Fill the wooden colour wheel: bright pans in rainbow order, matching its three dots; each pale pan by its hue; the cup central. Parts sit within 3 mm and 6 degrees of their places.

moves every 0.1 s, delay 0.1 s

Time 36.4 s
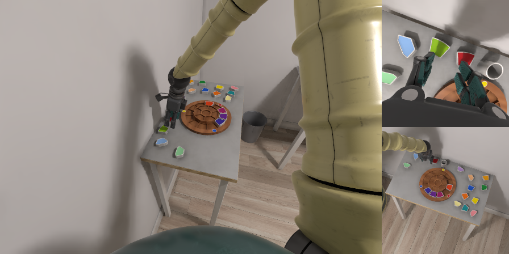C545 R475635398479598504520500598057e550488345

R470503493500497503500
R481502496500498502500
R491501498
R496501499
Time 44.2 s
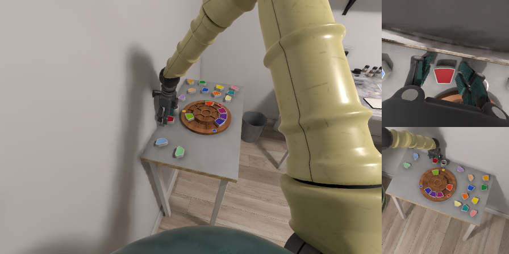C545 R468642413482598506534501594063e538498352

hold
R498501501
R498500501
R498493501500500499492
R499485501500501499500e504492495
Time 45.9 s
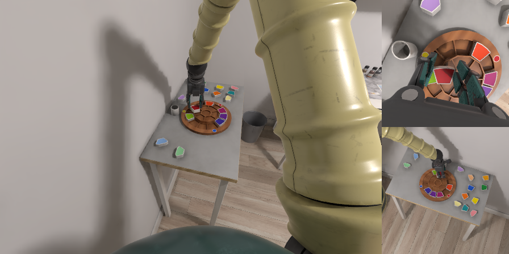C545 R508632430500598519600501497048e526486339

R546500517500541499500
R545500516500539499500
R541501515501536499500
R534502513501530499500
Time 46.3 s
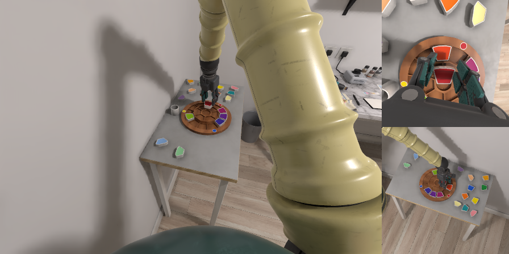C545 R528632438511598515580500440048e517492342

R524503509500522499500
R516503506500515499500
R509503503500508499500
R504501501500503500500
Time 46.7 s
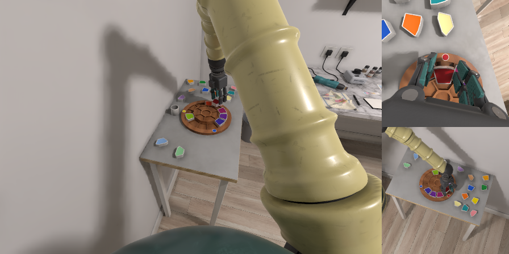C545 R539633442516598510554500416048e513499346

R501501500500501500500
hold
hold
hold
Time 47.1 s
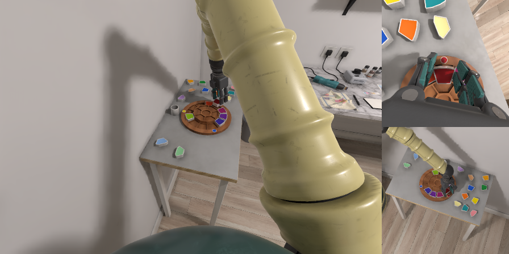C545 R540634443517598510551500414048e512500346

hold
R499505498500499500500
R499510498
R499511499500499500500
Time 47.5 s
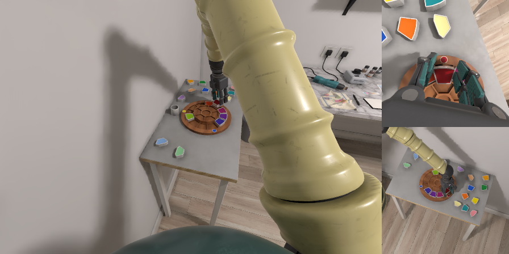C545 R540635442517598510552500414048e512500347

R500509500
R500506500
R500504500
R499503500
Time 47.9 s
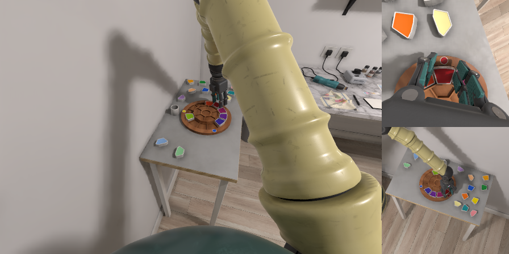C545 R540639442516598510552500415048e512502348

hold
hold
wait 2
R500501499500500500510
R500501499500500500509
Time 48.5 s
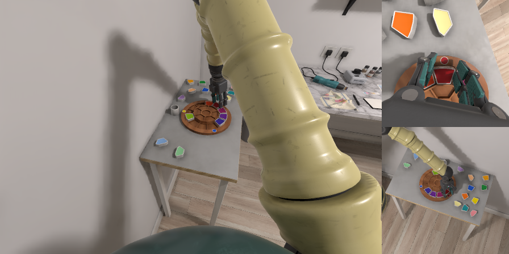C545 R540639442516598510552500415048e512502348

hold
hold
R500496501
R500490500
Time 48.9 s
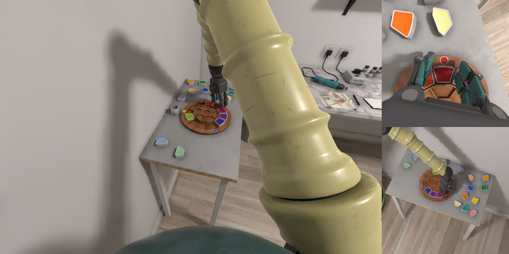C545 R540639442516598510552500415057e513502348

R500481500498497502500
R499474499494491506500
R499472500490484511505
R499475499486479516500
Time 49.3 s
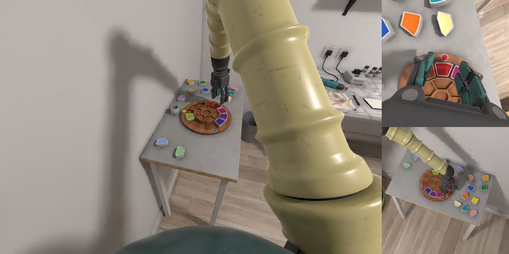C545 R540631442510599506560499420057e518498347

R500480499487479516500
R500487499490484512500
R499493499494491507500
hold
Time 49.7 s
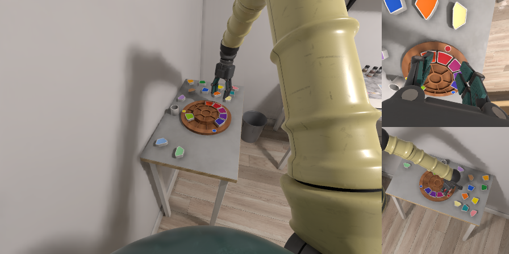C545 R539623442492599489579500439062e541495350

R499499500499499501500
hold
hold
B500500496
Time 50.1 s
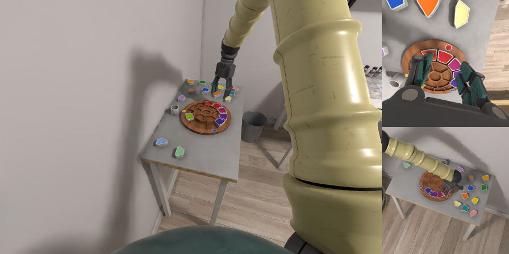C545 R539623442491599488580500440062e544496351

B500500485
B500500470
R503500499 B500500455
B500500443
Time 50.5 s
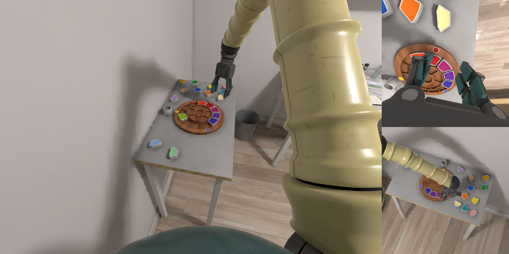C545 R539623442491599488580500440062e542496352

R502499499 B500500435
B500500431
B500500431
B500500436
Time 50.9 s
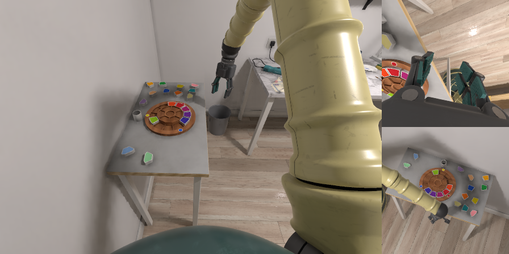C545 R540623442491599488580500440062e541496352

B500500445
B500500457
R498499500 B500500471
B501500487
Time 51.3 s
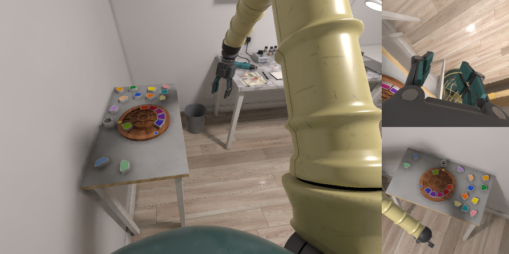C545 R540623442490599488580501440062e543496352

R496500500 B508500498
B522500501
B536500500
B545500500
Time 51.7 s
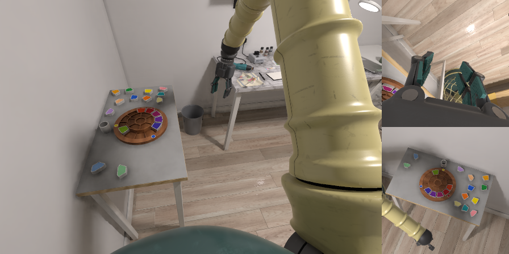C545 R539622442490599488580501440062e545496350

B551500501
B551500500
B545500500
B534500500
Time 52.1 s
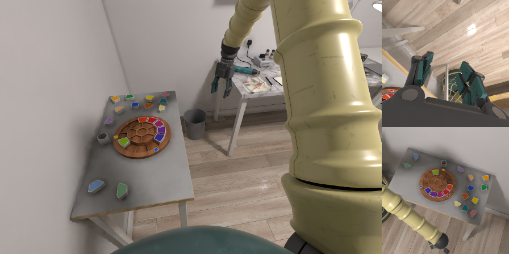C545 R539623442491599488580500440062e545495348

B520500500
B507500504
B501500516
B500500533
